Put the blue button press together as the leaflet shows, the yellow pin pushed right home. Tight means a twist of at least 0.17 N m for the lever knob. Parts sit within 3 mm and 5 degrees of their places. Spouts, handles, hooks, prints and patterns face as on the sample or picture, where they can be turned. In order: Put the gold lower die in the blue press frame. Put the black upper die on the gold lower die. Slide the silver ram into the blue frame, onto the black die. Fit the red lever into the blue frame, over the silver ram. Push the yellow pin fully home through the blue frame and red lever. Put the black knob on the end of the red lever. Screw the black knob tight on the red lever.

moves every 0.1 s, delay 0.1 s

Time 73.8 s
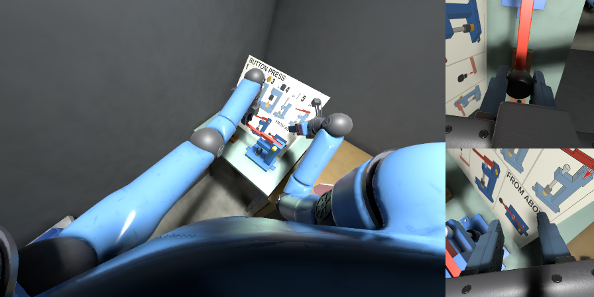C559 R579638364492579560596490526042e558649279 L524647380500600499418500443031e484593312

L500500500501554500500
L500500499500550500500
L500500500500541500500
L500500500500527500500
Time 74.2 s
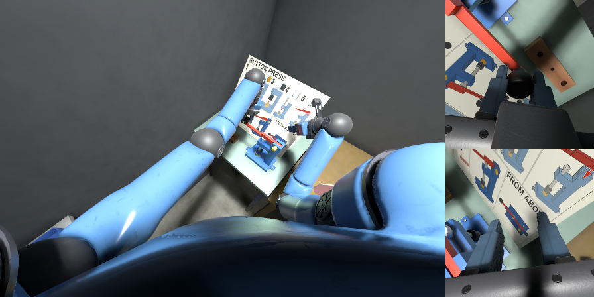C559 R579638364492579560596490526042e558649279 L524647380500600500400500509031e484593312

L500500500500512500500
hold
hold
L500499499500500500512
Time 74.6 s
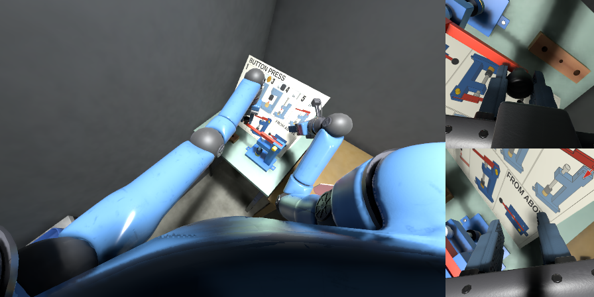C559 R579638364492579560596490526042e558649279 L524647380500600500406500533031e484593312

hold
hold
L500500500
hold
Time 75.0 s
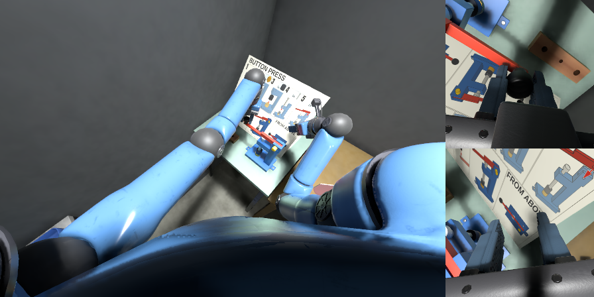C559 R579638364492579560596490526042e558648279 L524647380500600500406500534038e484593312

hold
L500499500500498500500
L500499500500486500500
L500500500500472500500
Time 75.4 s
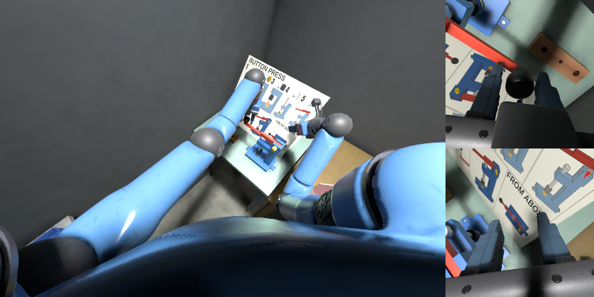C559 R579638364492579560596490526042e558649279 L524647380500600500405500532043e484593312

L500500499500459500500
L500499499500450500500
L500499500500447500500
L499500500500446500500
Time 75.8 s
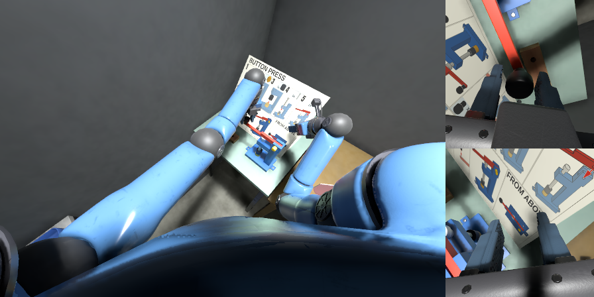C559 R579638364492579560596490526042e558649279 L524646380500600500406500465043e484593312

L499500500500445500500
L500500500500446500500
L500500500500446500500
L500500499499445500500
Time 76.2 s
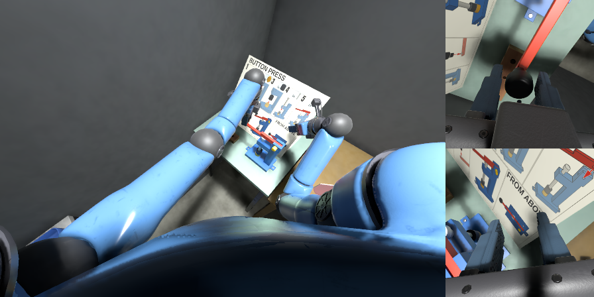C559 R579638364492579560596490526042e558649279 L524647380500600500462500407043e483594311

L500500499499445500500
L500499500500446500500
L500500500500446501500
L500500499500446500500
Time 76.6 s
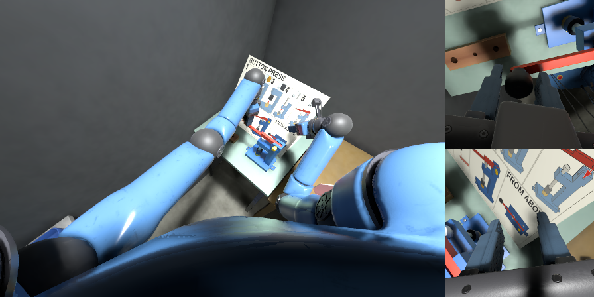C559 R579638364492579560596490526042e558649279 L524647380500600500543500410043e483593312

L500499499500446500500
L500500500500445500500
L500499500500445500500
L500500500500446500500
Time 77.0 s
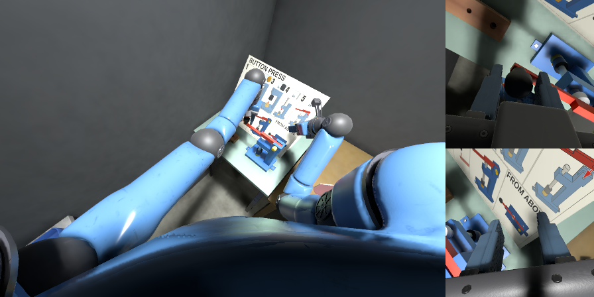C559 R579638364492579560596490526042e558649279 L524647380500600500596500471043e484593311

L500500500500446500500
L500499500500446500500
L500499499500446500500
L500500499500445500500
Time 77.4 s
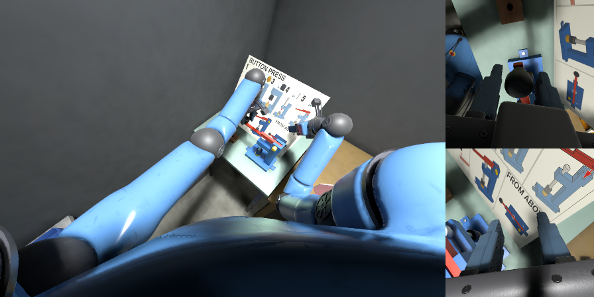C559 R579638364492579560596490526042e558649279 L524647380500600500586500551043e484593312

L500500500500445500500
L500499500500446500500
L499499500500446500500
L500500500500445500500
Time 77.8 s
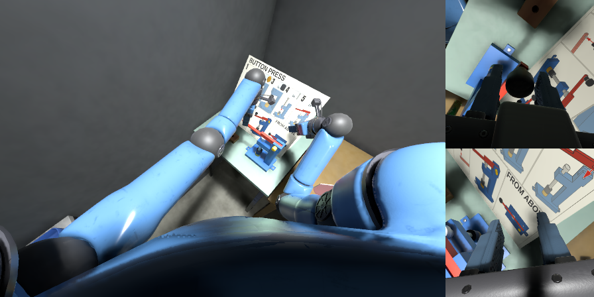C559 R579638364492579560596490526042e558649279 L524647380500600500530500595043e484593312

L500500500500446500500
L500499500501448500500
L500499500501455500500
L500500499500465500500
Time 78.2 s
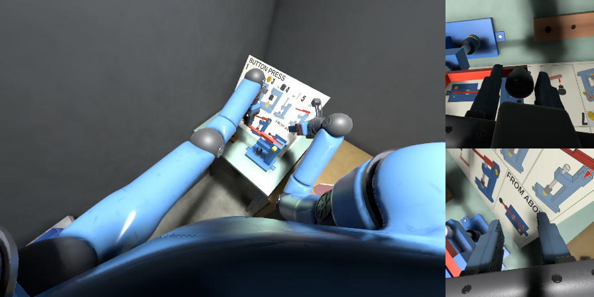C559 R579638364492579560596490526042e558649279 L524647380500600500451500587043e484593312

L500500499500480500500
hold
L500500500
hold
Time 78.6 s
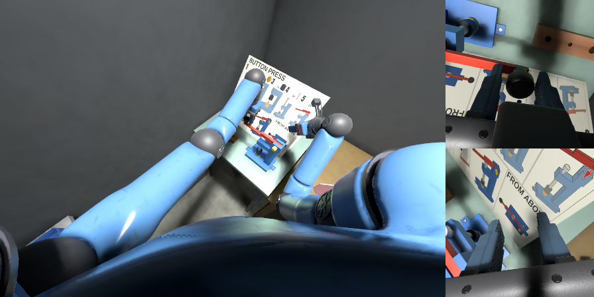C559 R579638364492579560596490526042e558649279 L524647380500600500425500566043e484593311

L500500500500500500483
hold
hold
hold
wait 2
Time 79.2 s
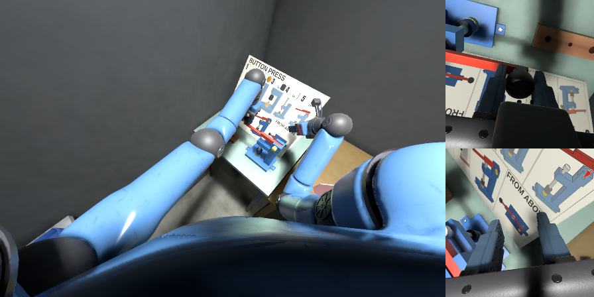C559 R579638364492579560596490526042e558649279 L524647380500600500425500566031e484593311

L499499500500502500500
L499499500500514500494
L500500499500528500500
L500500499500541500500
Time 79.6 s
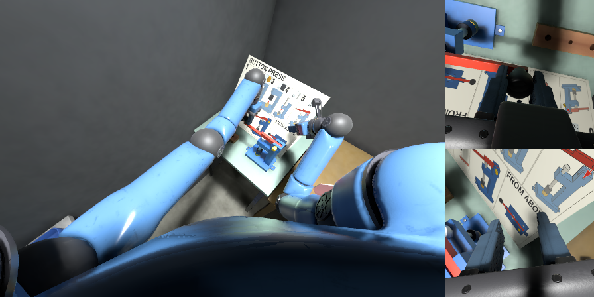C559 R579638364492579560596490526042e558648279 L524647380500600500431500573031e484593311

L500500499500550500500
L500500500500553500500
L500500500500554500500
L500500500500555500500
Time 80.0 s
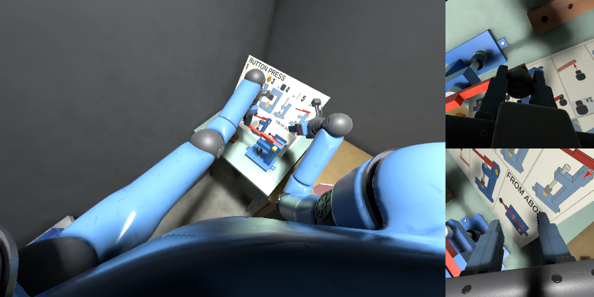C559 R579638364492579560596490526042e558648279 L524647380500600500495500600031e484594311

L500500500500555500500
L500500499500554500500
L500500499500554500500
L500500500500554500500
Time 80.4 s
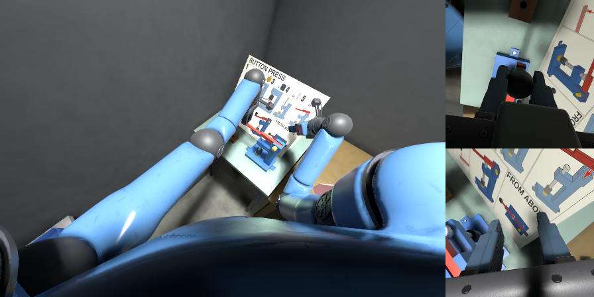C559 R579638364492579560596490526042e558649279 L524647380500600500571500571031e483594311

L500500500500555501500
L500500499500555501500
L500500499500554500500
L500500500500554500500
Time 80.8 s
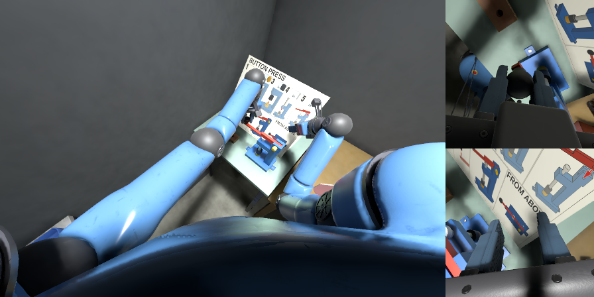C559 R579638364492579560596490526042e558649279 L524647380500600500600500495031e484593312

L500500500501555500500
L500500500501554500500
L499500500500554500500
L499500500501554501500
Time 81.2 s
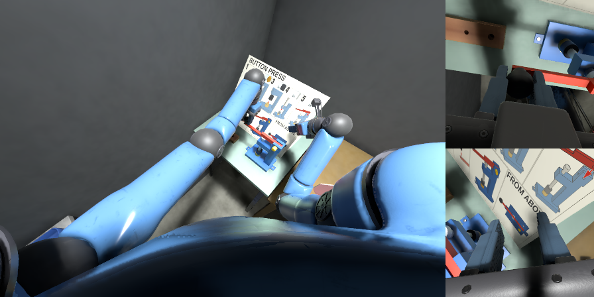C559 R579638364492579560596490526042e558648279 L524647380501600500564499423031e483593312

L500500500501555501500
L500500500500555500500
L500500500500554500500
L500499500501554500500
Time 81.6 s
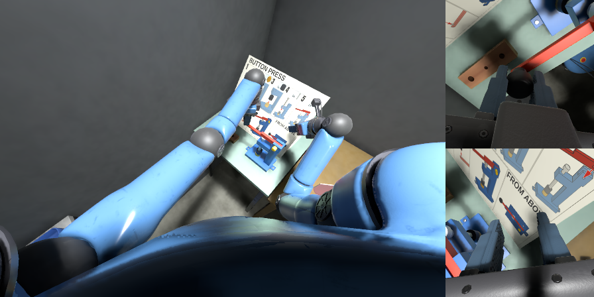C559 R579638364492579560596490526042e558649279 L524647380500600499486499401031e484593312

L500499500501554500500
L500500499500554500500
L500500499500555500500
L500500500500555500500
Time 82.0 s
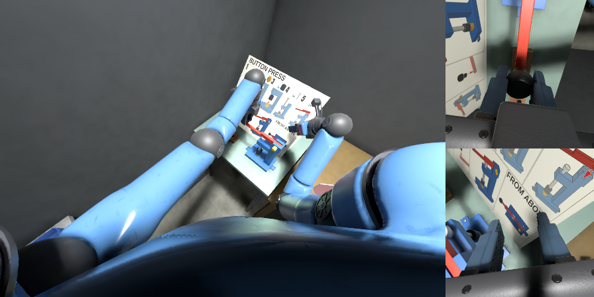C559 R579638364492579560596490526042e558648279 L524647380500600500418500443031e484593311

L500500500500553500500
L500500500500545500500
L500500499500535500500
L500500499500519500500
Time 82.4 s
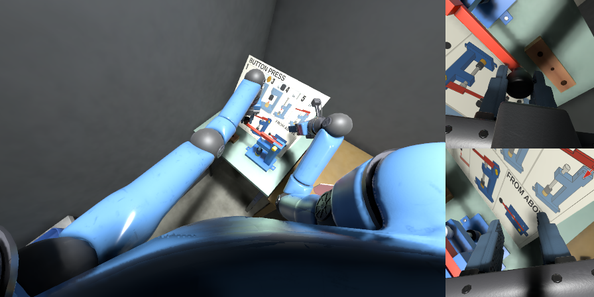C559 R579638364492579560596490526042e558649279 L524647380500600500400500509031e484593312

L500500500500506500500
hold
hold
L500500499500500500512
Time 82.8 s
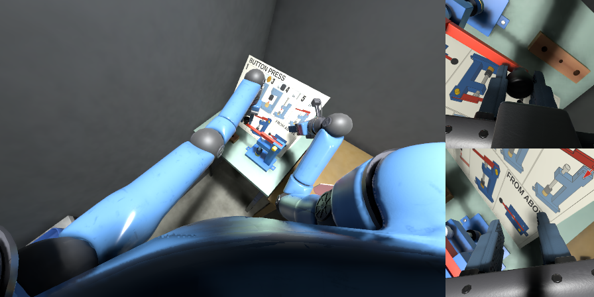C559 R579638364492579560596490526042e558649279 L524647380500600500406500533031e484593312

hold
hold
hold
hold
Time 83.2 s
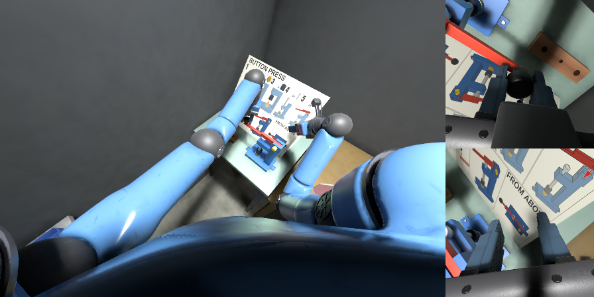C559 R579638364492579560596490526042e558649279 L524647380500600500406500533031e484593311

L500499500
L500499500500498500500
L500499500500486500500
L500500500500472500500
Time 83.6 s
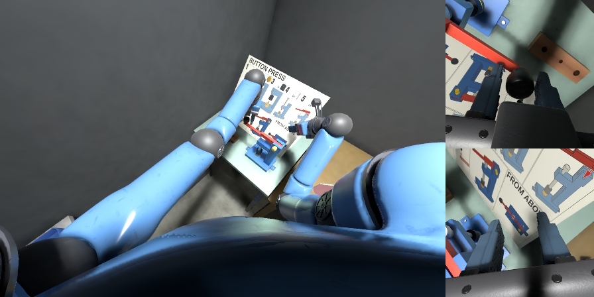C559 R579638364492579560596490526042e558649279 L524647380500600500406500533043e484593311

L500500500500460500500
L500499500500451500500
L500499500500446500500
L500500500500445500500
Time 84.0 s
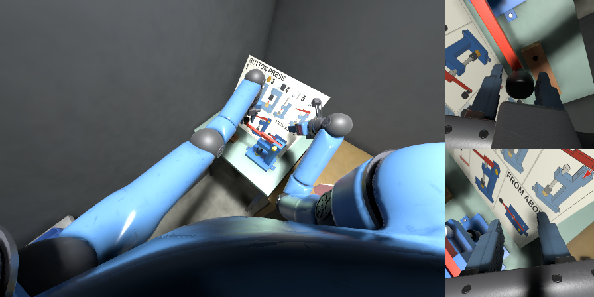C559 R579638364492579560596490526042e558649279 L524647380500600500403500475043e484593312

L500500500500446500500
L499499499500446500500
L499499499500445500500
L500500500500446500500
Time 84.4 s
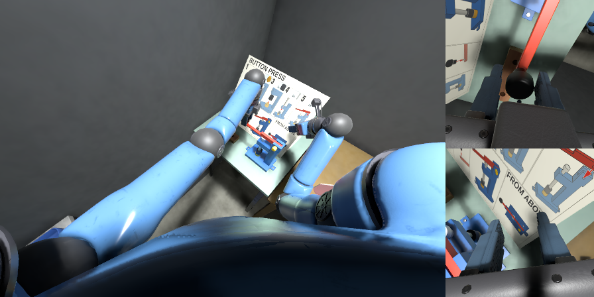C559 R579638364492579560596490526042e558649279 L524647380500600500453500412043e484593311

L500500500500446500500
L500500500500446500500
L500500499500446500500
L500499499500445500500
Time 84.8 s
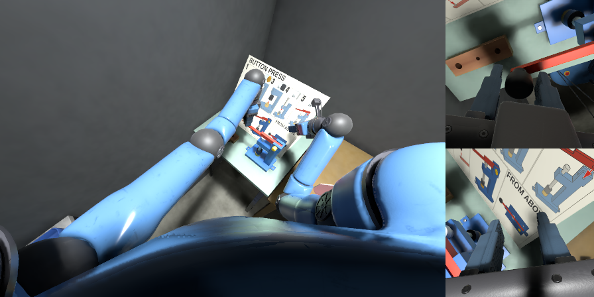C559 R579638364492579560596490526042e558649279 L524647380500600500533500406043e484593311

L500500500499445500500
L500500500500446500500
L500499500500446500500
L500499499500446500500
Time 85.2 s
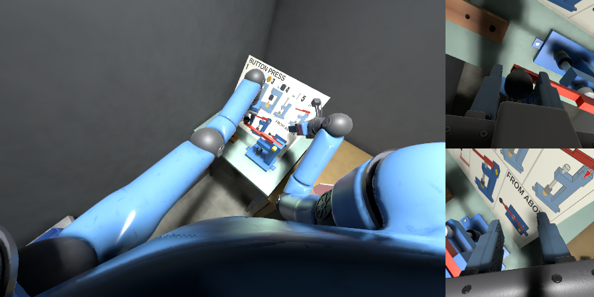C559 R579638364492579560596490526042e558648279 L524647380500600500592500461043e484593312

L500500500500446500500
L500500500500445500500
L500499500500445500500
L500499500500446500500
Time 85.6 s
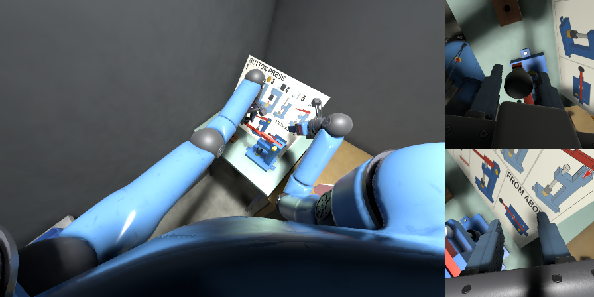C559 R579638364492579560596490526042e558649279 L524647380500600500591500542043e484593312

L500500500500446500500
L500500500500446500500
L500500499500445500500
L500499499500445500500
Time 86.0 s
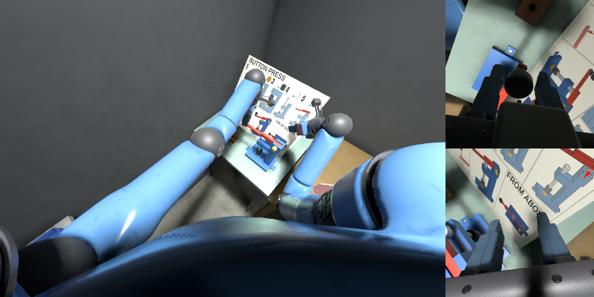C559 R579638364492579560596490526042e558649279 L524647380500600500530500595043e484592312

L500499500500446500500
L500500500500448500500
L499500500500455500500
L499500500500465500500
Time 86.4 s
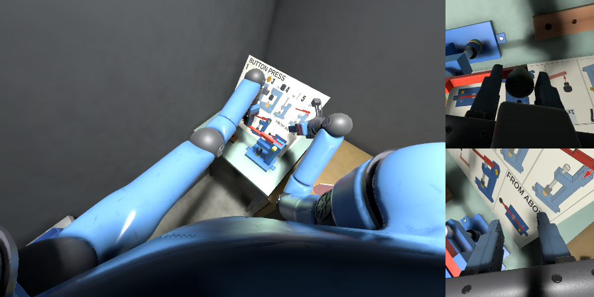C559 R579638364492579560596490526042e558649279 L524647380500600500459500591043e484593312

L500499500500480500500
hold
hold
L500500499
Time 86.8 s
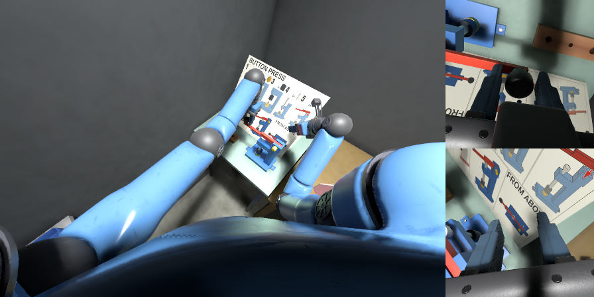C559 R579638364492579560596490526042e558649279 L524647380500600500425501566043e484593312

hold
hold
L500500500500500500483
hold
hold
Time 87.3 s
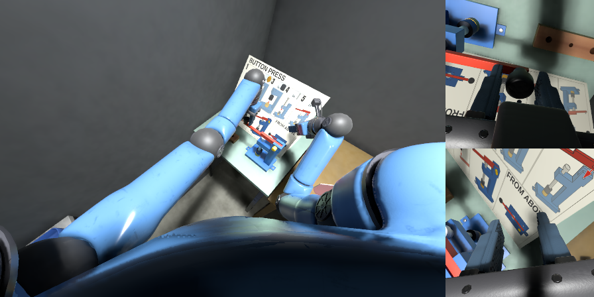C559 R579638364492579560596490526042e558649279 L524647380500600500425500566043e484593312

hold
hold
hold
L500499500500502500494
L500499500500514500500
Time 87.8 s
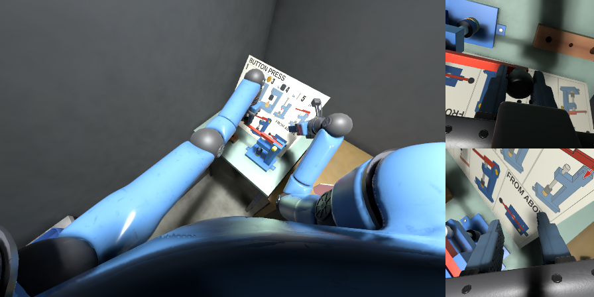C559 R579638364492579560596490526042e558649279 L524647380500600500425500566031e484593312

L500500500500528500500
L500500499500541500500
L500500499501550500500
L500500500500554500500
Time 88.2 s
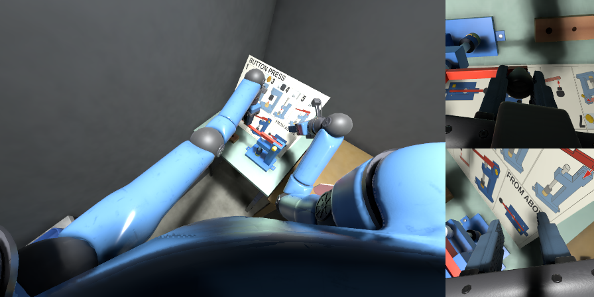C559 R579638364492579560596490526042e558648279 L524647380500600500456500590031e484593312

L499500500500554500500
L500500500500554500500
L500500499500554500500
L500499499500555500500
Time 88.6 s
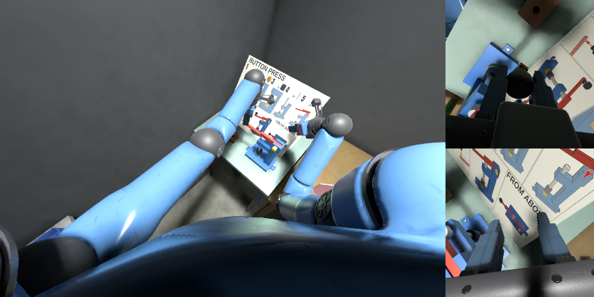C559 R579638364492579560596490526042e558648279 L524647380500600500536500593031e484593312

L500500499500555500500
L500500500500554500500
L500500500500554500500
L500500500500555500500
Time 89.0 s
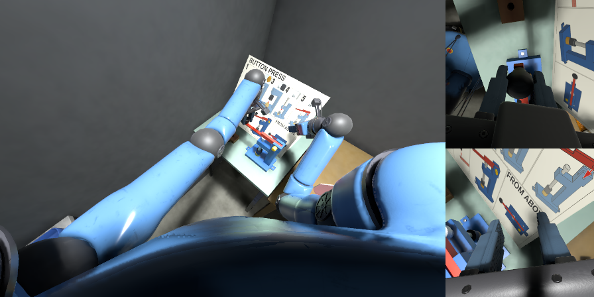C559 R579638364492579560596490526042e558649279 L524647380500600500593500536031e484593312

L500500499500555500500
L499500500500554500500
L500500500500554500500
L500500500500554500500
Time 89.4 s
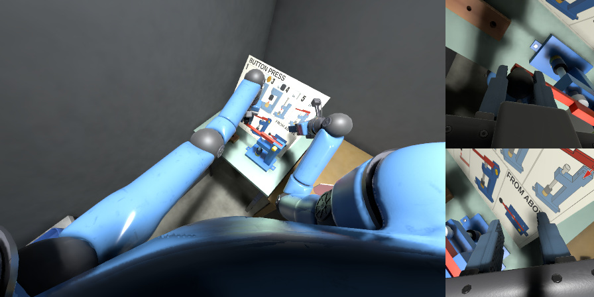C559 R579638364492579560596490526042e558649279 L524647380500600500590500456031e484593312

L500500499500555500500
L500500499500555500500
L500500500501554500500
L500500500501554500500
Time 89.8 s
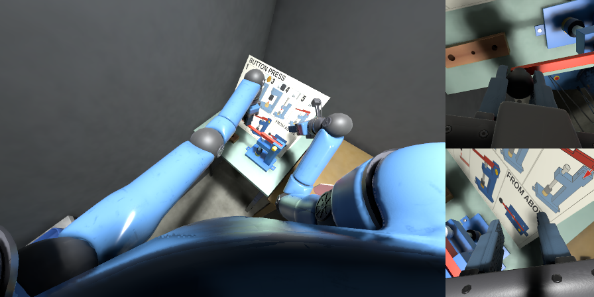C559 R579638364492579560596490526042e558649279 L524647380500600499528499404031e484593312

L500500499500555500500
L500500500500555500500
L500500500500554500500
L500500500501554500500
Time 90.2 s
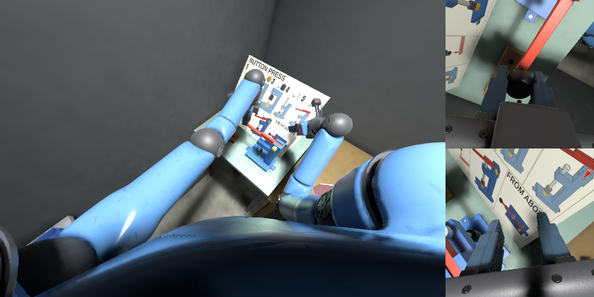C559 R579638364492579560596490526042e558649279 L524647380500600500447500415031e484593312

L500500500501555500500
L500500499500554500500
L500500499500553500500
L500500500500546500500
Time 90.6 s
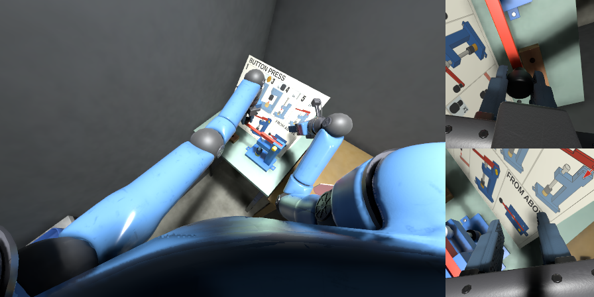C559 R579638364492579560596490526042e558649279 L524647380500600500402500481031e484593312

L500500500500535500500
L500500500500519500500
hold
hold
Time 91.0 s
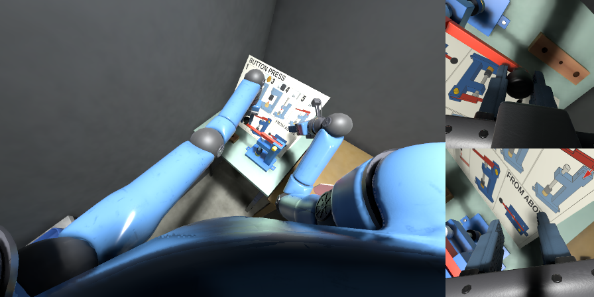C559 R579638364492579560596490526042e558649279 L524647380500600500406500533031e484593312

L500500500501500500512
hold
L500500499
hold
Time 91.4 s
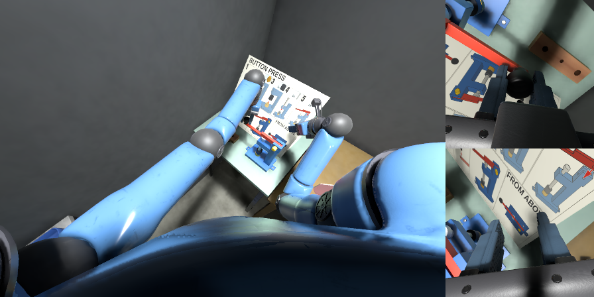C559 R579638364492579560596490526042e558649279 L524647380500600500406500533031e484594311

hold
hold
L499499500500498500500
L499499500500486500500
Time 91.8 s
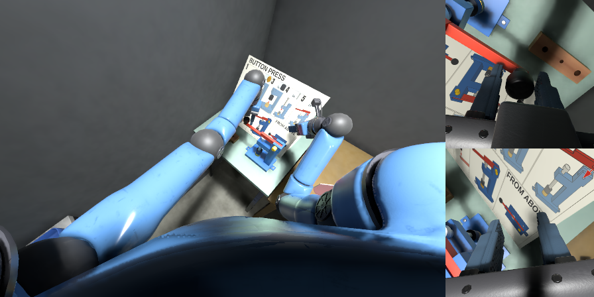C559 R579638364492579560596490526042e558648279 L524647380500600500406500533043e483594311

L500500500500472500500
L500500500500460500500
L500499500499450500500
L500499499499446500500
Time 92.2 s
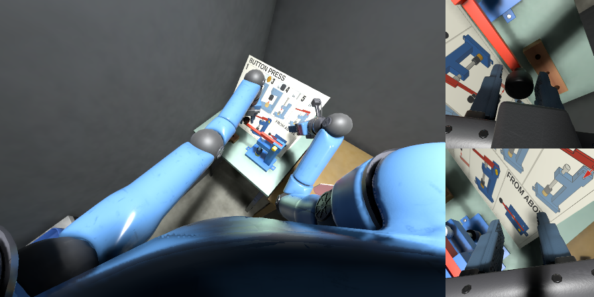C559 R579638364492579560596490526042e558649279 L524647380500600500401500485043e483594311

L500500500500446500500
L500500500500446500500
L500500499500445500500
L500499499500446500500
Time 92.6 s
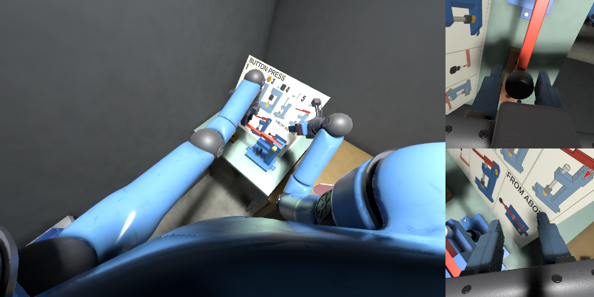C559 R579638364492579560596490526042e558649279 L524647380500600500444500417043e483593312

L500500500500446500500
L500500500500445500500
L500500500499445500500
L500499499499446500500
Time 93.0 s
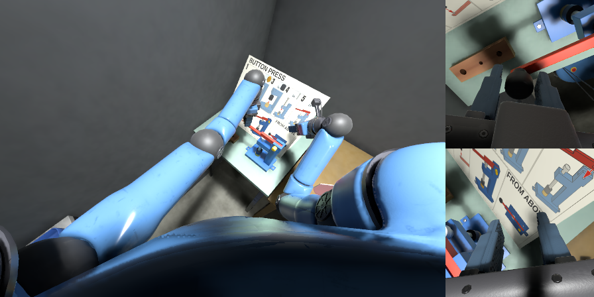C559 R579638364492579560596490526042e558649279 L524647380500600500524500403043e483594311

L499499500500446500500
L500500500500446500500
L500500500500446500500
L500499499500446500500
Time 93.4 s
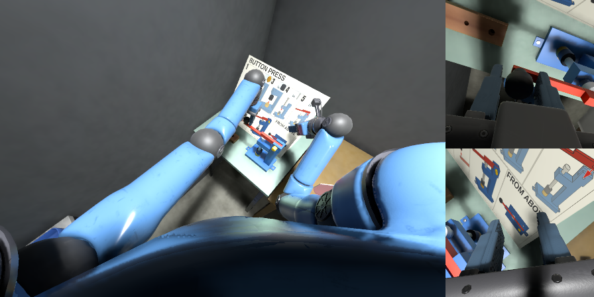C559 R579638364492579560596490526042e558649279 L524647380500600500588500452043e483593311

L500500499500445500500
L500500500500445500500
L500499500500446500500
L500499500500446500500
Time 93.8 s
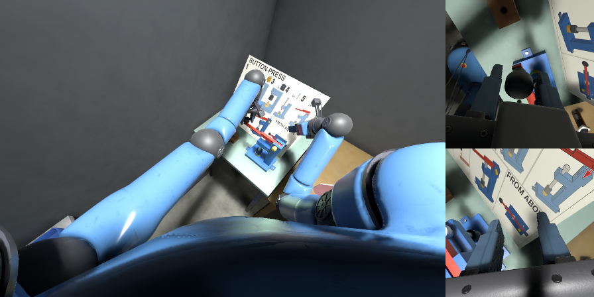C559 R579638364492579560596490526042e558649279 L524647380500600500595500533043e484594311

L500500500500446500500
L500500500500445500500
L500500500500445500500
L500499500500446500500
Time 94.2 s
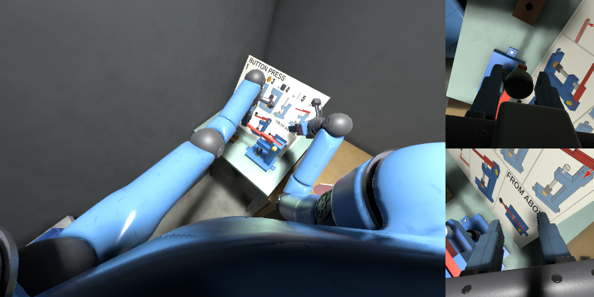C559 R579638364492579560596490526042e558649279 L524647380500600500539500592043e484593312

L500499499500446500500
L499500499500446500500
L500500500500447500500
L500499500500455500500
